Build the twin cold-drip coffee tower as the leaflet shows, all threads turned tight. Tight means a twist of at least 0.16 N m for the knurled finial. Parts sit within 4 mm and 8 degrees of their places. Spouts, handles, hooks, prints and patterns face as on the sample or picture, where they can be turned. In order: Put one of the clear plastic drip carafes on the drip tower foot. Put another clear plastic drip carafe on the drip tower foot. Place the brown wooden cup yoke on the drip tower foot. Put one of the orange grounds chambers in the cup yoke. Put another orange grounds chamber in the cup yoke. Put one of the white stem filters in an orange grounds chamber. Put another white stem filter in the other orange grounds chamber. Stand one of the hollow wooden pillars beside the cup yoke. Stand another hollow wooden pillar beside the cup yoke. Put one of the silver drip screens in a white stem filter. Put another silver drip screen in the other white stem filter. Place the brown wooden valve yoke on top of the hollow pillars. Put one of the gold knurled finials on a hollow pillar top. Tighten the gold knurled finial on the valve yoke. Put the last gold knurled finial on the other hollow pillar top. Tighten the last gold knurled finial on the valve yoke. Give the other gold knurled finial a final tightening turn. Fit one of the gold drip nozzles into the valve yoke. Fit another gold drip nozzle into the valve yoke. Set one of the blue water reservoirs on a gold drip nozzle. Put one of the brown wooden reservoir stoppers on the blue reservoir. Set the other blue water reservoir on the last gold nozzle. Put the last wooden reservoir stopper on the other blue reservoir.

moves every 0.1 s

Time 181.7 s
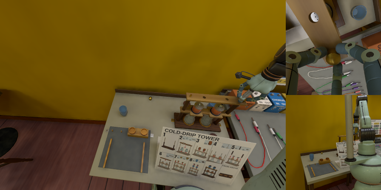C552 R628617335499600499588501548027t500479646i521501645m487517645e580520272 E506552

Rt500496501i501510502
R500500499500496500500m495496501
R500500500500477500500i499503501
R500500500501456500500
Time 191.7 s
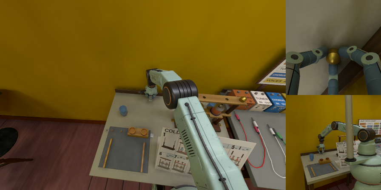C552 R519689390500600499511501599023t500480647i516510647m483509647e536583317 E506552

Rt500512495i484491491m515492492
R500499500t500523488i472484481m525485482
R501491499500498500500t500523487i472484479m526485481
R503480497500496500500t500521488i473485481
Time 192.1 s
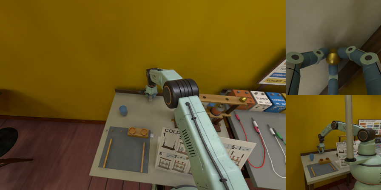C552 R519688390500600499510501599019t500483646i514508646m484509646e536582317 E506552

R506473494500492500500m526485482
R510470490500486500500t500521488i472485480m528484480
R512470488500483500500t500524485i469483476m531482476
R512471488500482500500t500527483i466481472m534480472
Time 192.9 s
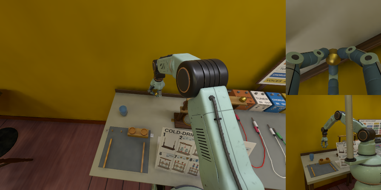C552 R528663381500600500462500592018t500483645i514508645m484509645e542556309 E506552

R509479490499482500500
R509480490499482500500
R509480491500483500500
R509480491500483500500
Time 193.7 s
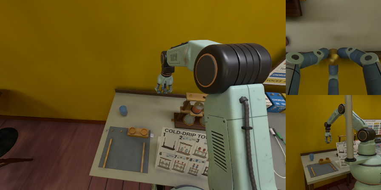C552 R536646372499600500419500559018t500483645i514508645m484509645e547539299 E506552

R508481491500483499500i464482470
R509480491500482500500
R509481490500482500500
R509480491500482500500
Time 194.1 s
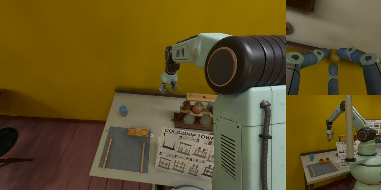C552 R540638368500600500406500534018t500483645i513508645m484509646e549533294 E506552

R509481491499483500500
R509481491499482500500
R509482490500482500500
R509482490500482500500
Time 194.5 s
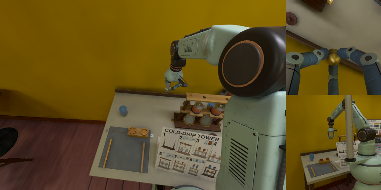C552 R544629364499600500400499507018t500483645i513508645m484509646e551527288 E506552

R509482491500483500500
R509482491500483499500
R509483491500483499500
R509484491499482500500
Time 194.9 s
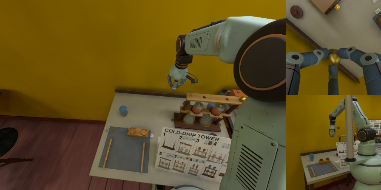C552 R548622360500600500402500481018t500483645i513508645m484509646e553522282 E506552

R509484491499482500500
R509484491500482500500
R509485491500482500500
R509487490500483500500
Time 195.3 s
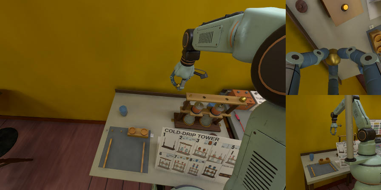C552 R552615356499600500411499454018t500483645i513508645m484509646e554519277 E506552

R509488490500483500500
R509487491500482499500
R509489491499482499500
R510491490499483500500
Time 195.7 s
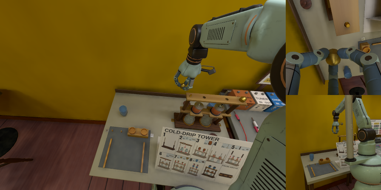C552 R556610352500600499427499432018t500483645i513508645m484509646e556516272 E506552

R511493490500483500500t500527483i464483470m536479468
R511494489500482500500
R511496488500482500500
R512497489500482500500m535479469
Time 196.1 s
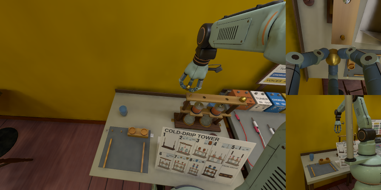C552 R561608347499600500448500415018t500483645i513509645m484509645e557513267 E506552

R512499488500483500500
R510500489500485500500
R508500492500488499500
R506500495500492499500
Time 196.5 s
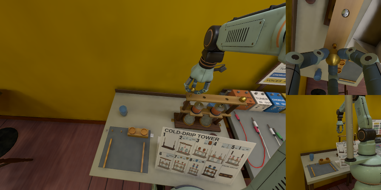C552 R565608343500600500467500406018t500483645i513509645m484508646e558512263 E506552

R503500497499496500500
hold
R500500500500500500500
hold
R500500500
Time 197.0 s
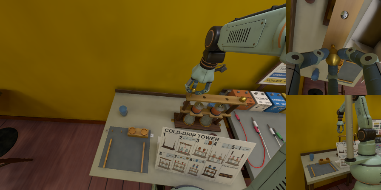C552 R565608342500600499469499405018t500483645i513509645m484508646e558511262 E506552

R500506500i465482471m537480469
R501512501
R501512501
R500510500
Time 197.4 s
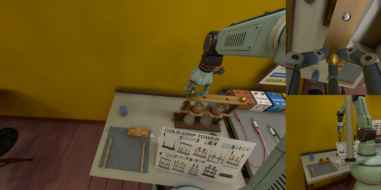C552 R565612342500600499469499405018t500483645i513509645m484509646e558512264 E506552

R500508499
R500507500
R500507500
R500506500
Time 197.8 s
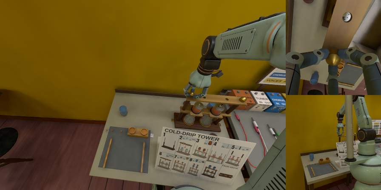C552 R565616342500600499469499405018t500483645i513509645m484509646e558513265 E506552

R500503500
hold
hold
R500501500500523500500
R500501499500546500500
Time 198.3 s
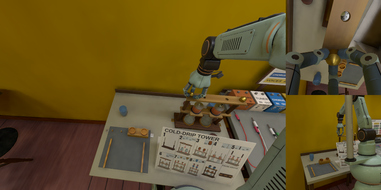C552 R565616342500600499456499410018t500483645i513509645m484509645e558513266 E506552

R500501499500554500500
R500502499500556500500
R500501499500556500500
R500501500500556500500t499526484i465482471m537480468
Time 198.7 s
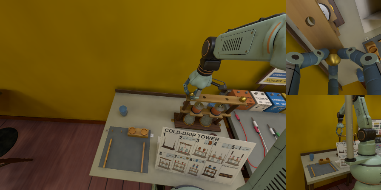C552 R565616342499600500404499472018t500484645i513509645m484509646e558513265 E506552

R499502500500555500500
R499501500500556500500
R500501500500555500500
R500502500500555500500
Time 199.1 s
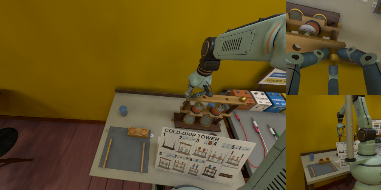C552 R565616342500600500415500552018t500484645i513509645m484509645e558513265 E506552

R499501500499555500500
R500501500499555501500
R500502501500555500500
R500502501500555500500
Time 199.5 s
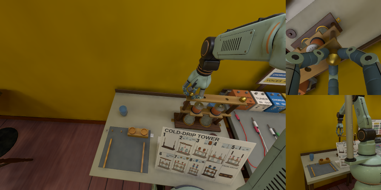C552 R565616342500600500481500598018t500483645i513509645m484509645e558513265 E506552

R500501501500556500500
R500501501500556500500
R500502501500554500500
R500502501500555501500
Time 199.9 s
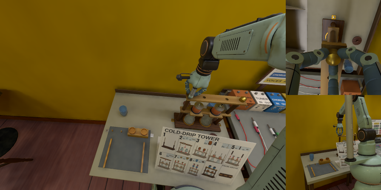C552 R565616342500600499560500580018t500483645i513509645m484509645e558513266 E506552

R501501501500555501500
R501502501500556500500
R501502500500556500500
R501501500500555500500
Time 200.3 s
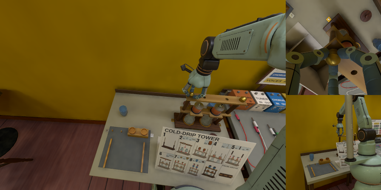C552 R565616343500600500600501508018t500483645i513508645m484509645e558513266 E506552

R501502500500554500500
R501502500500555500500
R501501500500555500500
R501502500500555500500
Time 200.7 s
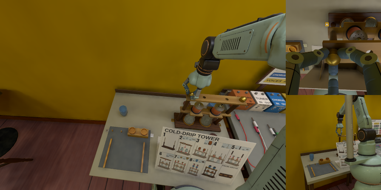C552 R565616343499600499573500432018t500483645i513508645m484509645e558513266 E506552

R501502500500555500500
R501502500500552500500
R501502500500531500500
hold
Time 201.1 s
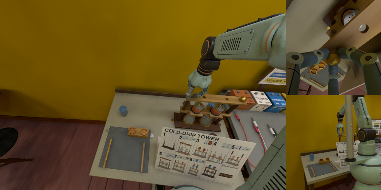C552 R565616342499600499516499401018t500483645i513509645m484509645e559513266 E506552

hold
R500501500500500500500
hold
hold
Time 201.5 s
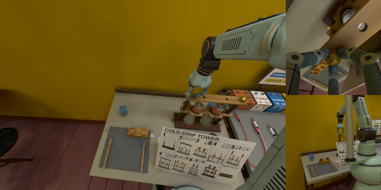C552 R565616342499600499511499401018t500483645i514509646m484509645e558513266 E506552

R500502500t499520489i472487481m530484478
Rt500507497i489495495m511494494
Rt500499500i501500500m499500500
Rt500497500i502501500m498501500
Rt500496500i503502500m497502500
hold
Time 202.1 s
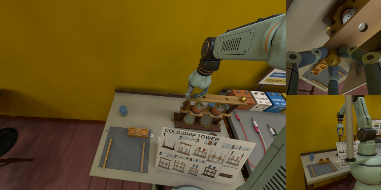C552 R565617342499600499511499401025t500479645i516510646m481511646e558513266 E506552

hold
Ri503502500
R500500500500498500500t500498501i504502501m499501501
R500499500500492500500m499501501
R499498499500483500500t500498501
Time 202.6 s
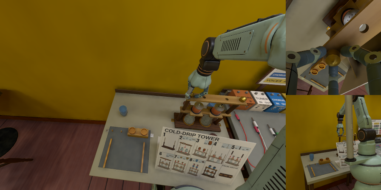C552 R565617342499600499517499401031t500477646i520512647m480512646e558513266 E506552

R499498499500468500500t500498500m499501500
R499499500500454500500i501500500
R500500500500448500500t500499500
R500500500500447500500
